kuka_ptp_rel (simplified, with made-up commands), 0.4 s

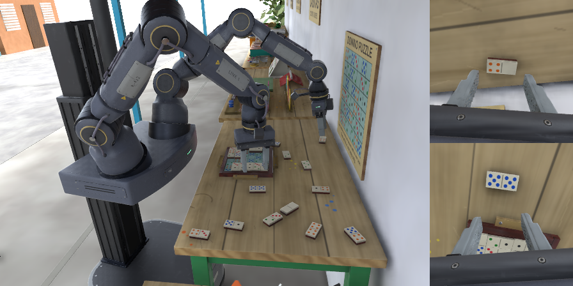R joints -16 48 14 99 -38 50 -63, 439 -17 58, -1 0 -100, -88 -47 1, 53. L joints 7 50 -11 70 -11 48 -9, 611 335 50, 15 0 -99, 2 100 0, 61. Torso joints 396. Base. Camera 660 -826 518, -36 84 -41, 93 36 -8

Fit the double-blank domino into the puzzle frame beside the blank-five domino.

R: PTP_REL {A1 11.70, A2 2.14, A3 3.38, A4 -10.37, A5 -2.33, A6 5.89, A7 -28.16}
